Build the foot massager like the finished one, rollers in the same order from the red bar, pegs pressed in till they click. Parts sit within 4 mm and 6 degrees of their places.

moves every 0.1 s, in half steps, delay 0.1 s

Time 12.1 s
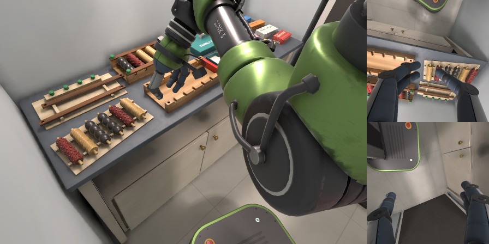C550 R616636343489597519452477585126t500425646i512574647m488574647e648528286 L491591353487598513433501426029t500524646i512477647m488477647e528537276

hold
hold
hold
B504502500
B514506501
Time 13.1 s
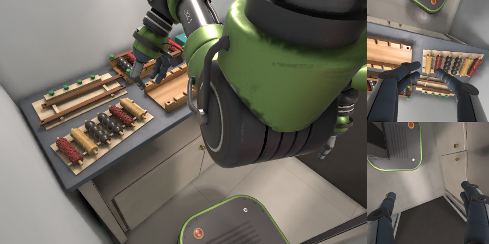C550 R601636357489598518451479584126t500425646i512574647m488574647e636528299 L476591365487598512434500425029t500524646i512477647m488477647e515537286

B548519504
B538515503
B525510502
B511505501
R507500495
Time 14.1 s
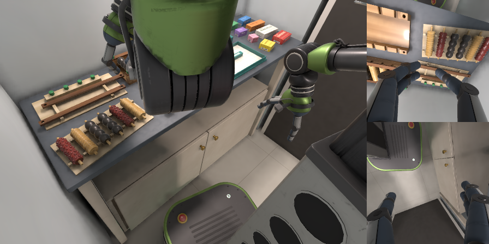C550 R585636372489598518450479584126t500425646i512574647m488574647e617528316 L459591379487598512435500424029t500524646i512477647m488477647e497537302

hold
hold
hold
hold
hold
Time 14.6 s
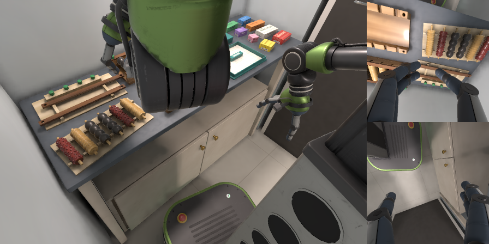C550 R584636372489598518450479584126t500425646i512574647m488574647e617528317 L458591379487599511435500424029t500524646i512477647m488477647e497537302

hold
L501516498496500499500
L504536495490500499500
L508564494481500497500
L511586493474498496500
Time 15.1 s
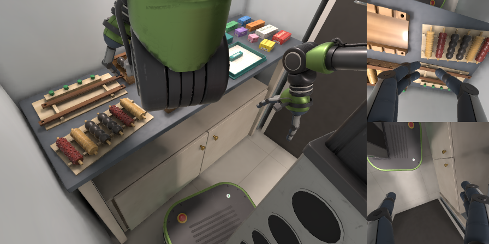C550 R584636372489598518450479584126t500425646i512574647m488574647e617528317 L459595379488599508435498424029t500524646i512477647m488477647e497537303

L512598492469498497500
L511602491470498498500
L509590492479498498500
L505576494488500498500
L504560495496500499500
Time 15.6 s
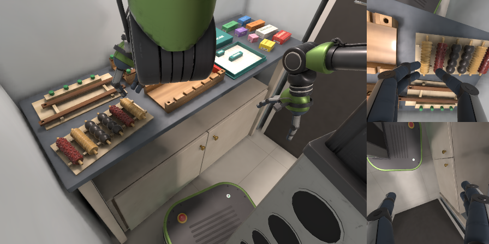C550 R584637372489598518450479584126t500425646i512574647m488574647e617528317 L461614377489599489435485425029t500524646i512477647m488477647e495537314

L503548497
L501530498
hold
hold
hold
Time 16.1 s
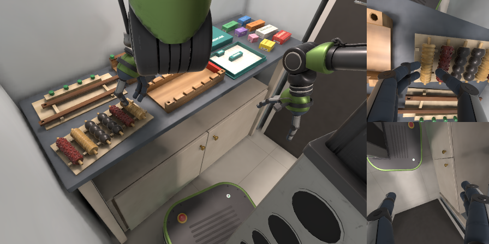C550 R584636372489598518450479584126t500425646i512574647m488574647e617528317 L461622377490599488435484425029t500524646i512477647m488477647e494536318

hold
hold
L500500497
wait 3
L500510497
L497522495
L497532495
L498534496
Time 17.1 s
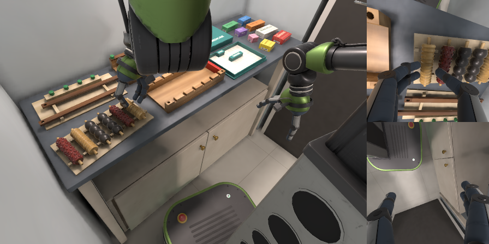C550 R584636372489598518450479584126t500425646i512574647m488574647e617528317 L461624376490599488435484425029t500524646i512477647m488477647e494536319

L500532497
L500528497
L500518497
L501510498500500500500
hold
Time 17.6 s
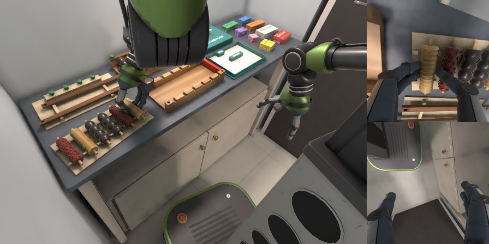C550 R584636372489598518450479584126t500425646i512574647m488574647e617528317 L460630376490599488435484425029t500524646i512477647m488477647e493536322

L501500498t500496500i500504500m500504500
Lt500495500i500505500m500505500
Lt500499500i500505500m500505500
Lt500496499i500503499m500503499
Lt500491497i500505498m500505498
Lt500487495i500508497m500508497
hold
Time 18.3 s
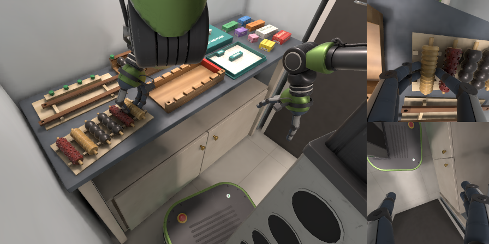C550 R584637372489598518450479584126t500425646i512574647m488574647e617528317 L460630376490599488435484425026t500522646i512479647m488479647e493536322

Li500510497m500510497
hold
hold
L501482498
L501462498
L504430501
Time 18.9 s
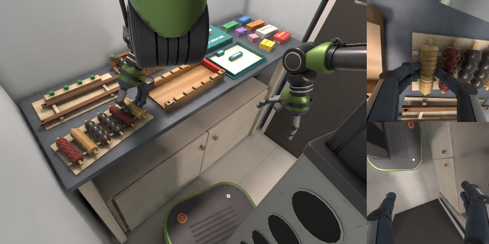C550 R584637372489598518450479584126t500425646i512574647m488574647e617528317 L461629376490599488435484425025t500521645i512479647m488479647e493536322

L511410509
L536416528504502495500
L565438550508506491500
L588466569510508488500
L599484578513508488500
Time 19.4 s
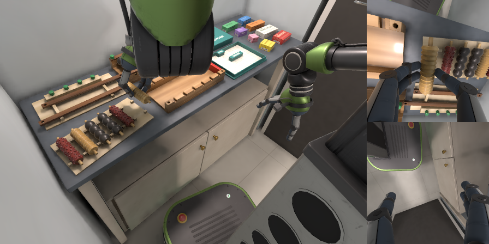C550 R584636372489598518450479584126t500425646i512574647m488574647e617528317 L467614381492599491434488426025t500521645i512479647m488479647e495536317

L603494582514508486500
L605498581514506486500
L605498581513506485500
L603500579513508485500
L594502575514508486500
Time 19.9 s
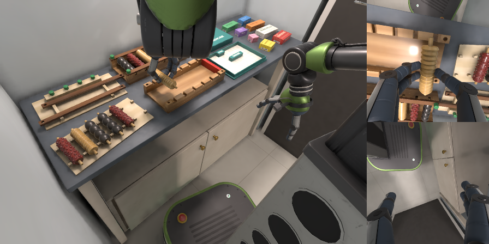C550 R584637372489598518450479584126t500425646i512574647m488574647e617528317 L488613398501600500429501429025t500521645i512479647m488479647e497535326

L583506565513506488500
L559516545
L538522527505502494500
L517520511
hold
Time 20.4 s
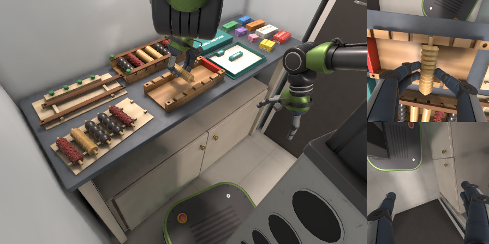C550 R584637372489598518450479584126t500425646i512574647m488574647e617528317 L502616409507600506427509432025t500521645i512479647m488479647e500532336

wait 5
Lt500490497
hold
hold
hold
hold
L501498496
hold
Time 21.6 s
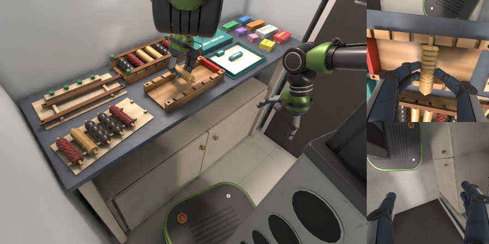C550 R584637372489598518450479584126t500425646i512574647m488574647e617528317 L502617410508599507427510432025t500521645i512479647m488479647e501531337

hold
L500498497
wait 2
L497512497
L496526499
L496534499
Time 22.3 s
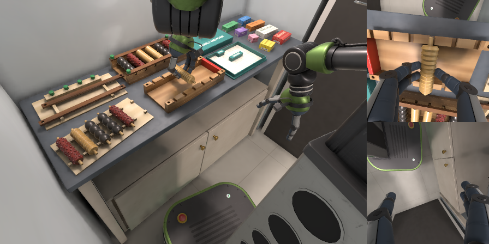C550 R584637372489598518450479584126t500425646i512574647m488574647e617528317 L502618409508599507427510432025t500521645i512479647m488479647e501532337

L497534500
L498530499
L500526497t500493498i500508497m500508497
L500518497t500498499i500503499m500503499
Lt500501500i500499500m500499500
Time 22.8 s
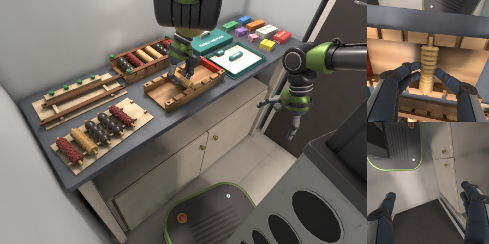C550 R584637372489598518450479584126t500425646i512574647m488574647e617528317 L501625410508599507427510432025t500521645i512479647m488479647e501530340

Lt500502500i500498500m500498500
Lt500501500i500498500m500498500
hold
hold
hold
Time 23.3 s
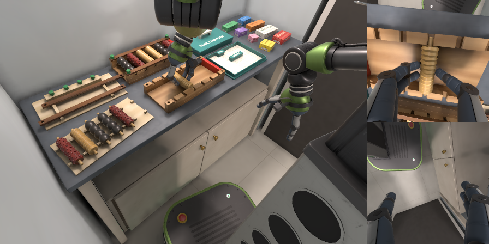C550 R584637372489598518450479584126t500425646i512574647m488574647e617528317 L501625410508599507427510432030t500523645i512477647m488477647e501530341

L501482498
L498462496
L483440483499500502500
L463432466496498505500
L439444445494496508500
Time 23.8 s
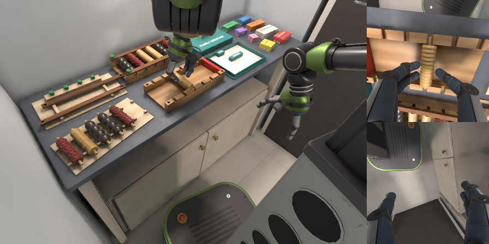C550 R584637372489598518450479584126t500425646i512574647m488574647e617528317 L500619409507600506427510432030t500523645i512477647m488477647e500531338

L417468427492494509500t500501500
L405486414489494509500
L398496411488494511500
L398498411487494512500
L398500411488494514500
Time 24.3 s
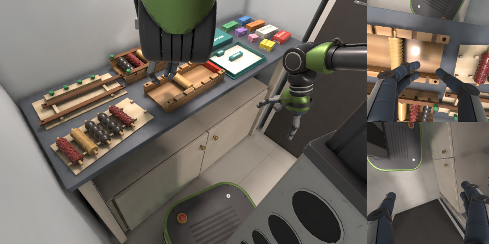C550 R584636372489598518450479584126t500425646i512574647m488574647e617528317 L483614394501600501429501429031t500524645i512477647m488477647e497535324

L399500409488494514500
L399500409490492512500
L402500412488492511500
L407502418488494511500
L425516434491496511500
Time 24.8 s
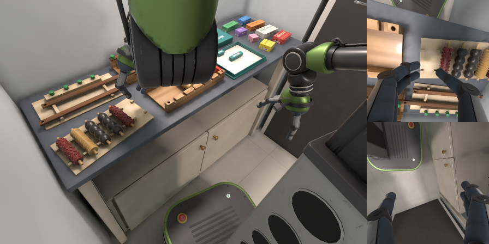C550 R584636372489598518450479584126t500425646i512574647m488574647e617528317 L462614376494600492433490426031t500524645i512477647m488477647e495537313

L445530451494496508500
L469540471496498505500
L485540487
L495530496
hold
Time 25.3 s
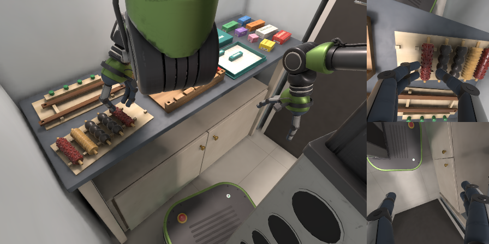C550 R584636372489598518450479584126t500425646i512574647m488574647e617528317 L453620368490599488435485425031t500524645i512477647m488477647e495537311

hold
L501500498
hold
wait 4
L500512497499500502500
L501524496
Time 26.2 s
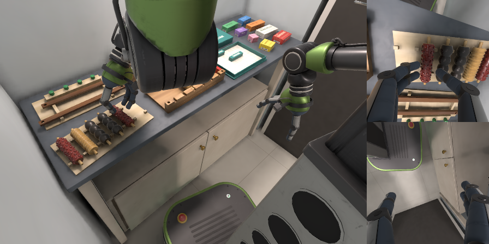C550 R584636372489598518450479584126t500425646i512574647m488574647e617528317 L453622368490599488435485425031t500524645i512477647m488477647e494537311

L501532496
L500534497
L500532497
L500528497
L501518498
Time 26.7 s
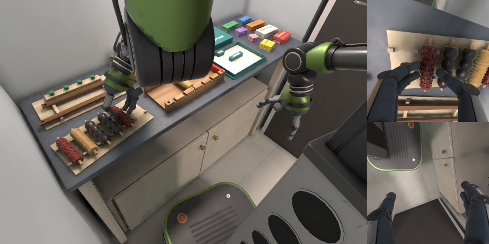C550 R584636372489598518450479584126t500425646i512574647m488574647e617528317 L453628368490599488435484426031t500524645i512477647m488477647e494537314

hold
hold
L500500500t500496500i500505500m500505500
hold
Lt500496500i500506500m500506500
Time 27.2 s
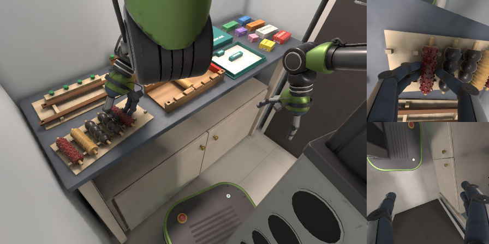C550 R584636372489598518450479584126t500425646i512574647m488574647e617528317 L453630367490599488435484426028t500523645i512478647m488478647e493537315

Lt500498499i500502499m500502499
Lt500493498i500505498m500505498
Lt500489496i500507497m500507497
Li500508497m500508497
Lt500489496i500509497m500509497
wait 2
L501478498t500490497
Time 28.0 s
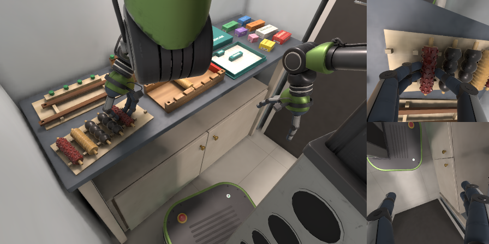C550 R584636372489598518450479584126t500425646i512574647m488574647e617528317 L453630368490599488435484426025t500521645i512480647m488480647e493537315

L503456500
L509424505
L521406515503500497500
L549418541509500492500
L576446565514502486500
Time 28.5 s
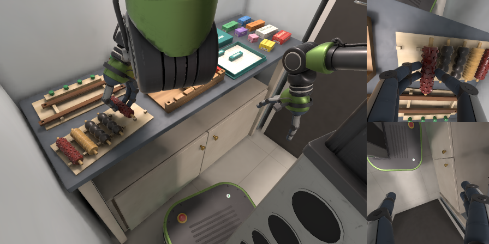C550 R584636372489598518450479584126t500425646i512574647m488574647e617528317 L455618369490599489435485425025t500521645i512480647m488480647e495537311

L598476583518504481500
L606490592520506480500
L609498595520506480500
L609500595521504478500
L610500593521504478500
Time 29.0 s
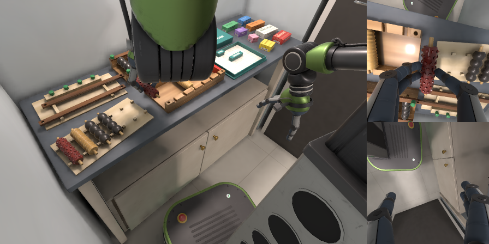C550 R584636372489598518450479584126t500425646i512574647m488574647e617528317 L474613386501600501432502427025t500521645i512480647m488480647e495537315

L609500595521504478500
L610500593521506478500
L610500596521506478500
L610500596521504478500
L609500595521504478500
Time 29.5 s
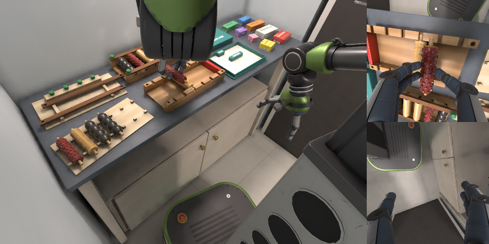C550 R584636372489598518450479584126t500425646i512574647m488574647e617528317 L497614406516598515431522431025t500521645i512480647m488480647e497535325

L609500595521504478500
L607500593521504481500
L602500587521504481500
L592504578518504481500
L567514557514504486500
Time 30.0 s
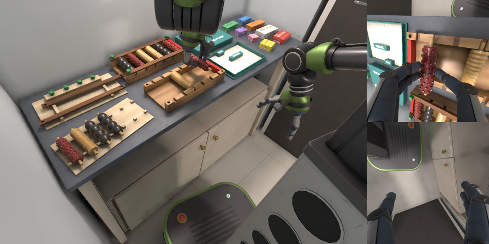C550 R584637372489598518450479584126t500425646i512574647m488574647e617528317 L519614426529592528434540437025t500521645i512480647m488480647e501531339

L543522536
L521520515
hold
hold
hold
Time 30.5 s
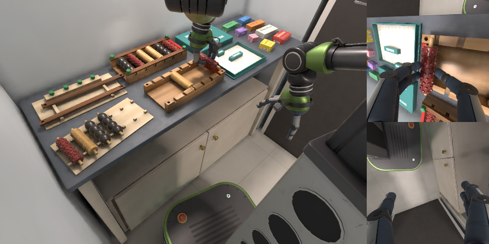C550 R584637372489598518450479584126t500425646i512574647m488574647e617528317 L526617432534589532435546440025t500521645i512480647m488480647e504527347

hold
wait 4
L498510499501498498500
L498522499
L497530497
L498530496
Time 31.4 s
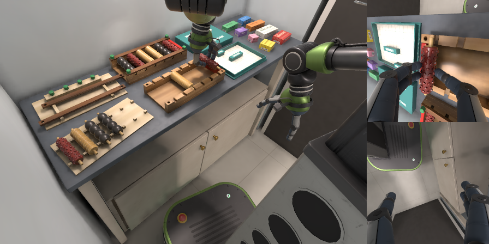C550 R584637372489598518450479584126t500425646i512574647m488574647e617528317 L526619432534588532435547440025t500521645i512480647m488480647e504527347

L500528497
L500524497t500492498i500507498m500507498
L500516497t500497499i500502499m500502499
Lt500501500i500499500m500499500
Lt500502500i500498500m500498500
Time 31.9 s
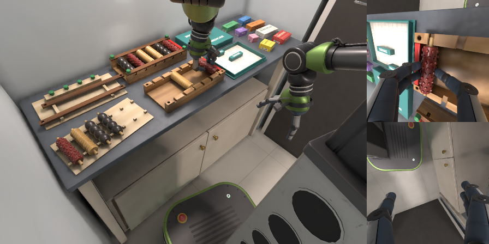C550 R584637372489598518450479584126t500425646i512574647m488574647e617528317 L526625432534588532436547440025t500522645i512479647m488479647e505525351

Lt500503500i500497500m500497500
Lt500503500i500497500m500497500
Lt500502500i500497500m500497500
Lt500502500
hold
Li500499500
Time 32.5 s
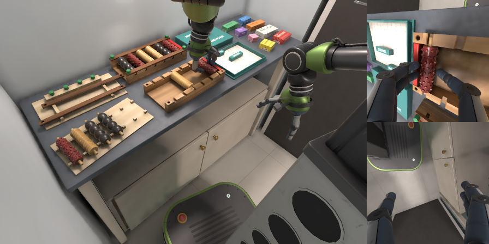C550 R584637372489598518450479584126t500425646i512574647m488574647e617528317 L526625432534588532436547440035t500527645i512474647m488474647e505525351

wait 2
L494482492
L486462486t500497501i500503500m500503500
L469442471497500503500t500497499i500503499m500503499
L452432454493498505500t500498500i500502500m500502500
L431446433489498509500t500497499i500503499m500503499
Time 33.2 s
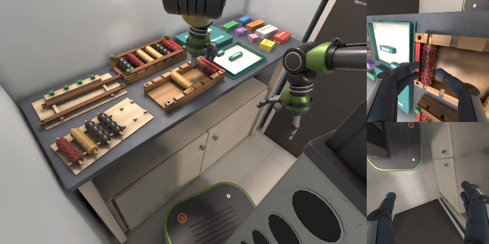C550 R584637372489598518450479584126t500425646i512574647m488574647e617528317 L523619430533589532435546439031t500524645i512476646m488476646e504528346

L411468417486496514500t500501500i500499500m500499500
L399488406483496517500t500500501i500500501m500500501
L393496401482496519500t500501501i500500501m500500501
L391498400480496517500
L392500398480496517500
